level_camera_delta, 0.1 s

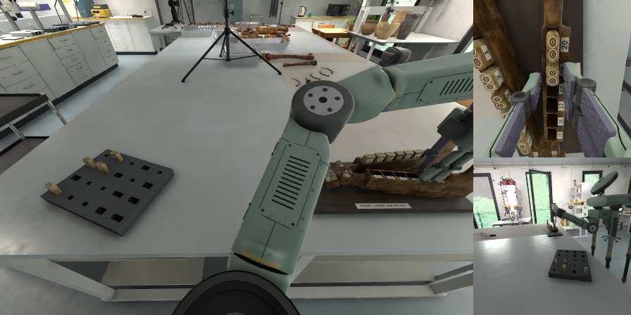R 494 326 308, -1 100 1, -11 0 -99, 26. Base. Head -1 43. Camera 451, 0 68 73, 100 0 0

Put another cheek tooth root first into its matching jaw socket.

R483478499
